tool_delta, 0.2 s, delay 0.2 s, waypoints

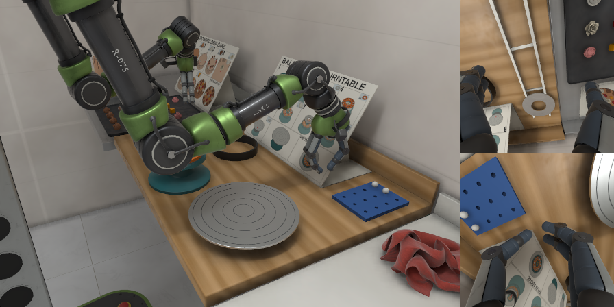R 235 430 791, -1 100 0, -99 -1 -17, 16, tips 0 -17 145, 12 16 146, -12 16 147. L -155 391 1255, 0 100 -1, -17 1 98, 126, tips 0 86 139, 12 -85 140, -12 -85 140. Base. Camera 522, 0 45 89, 100 0 0

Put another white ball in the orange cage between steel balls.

R499388518501500501499t500501500i500500500m500500500 L500500500t500500500i500499500m500500501 B500500500
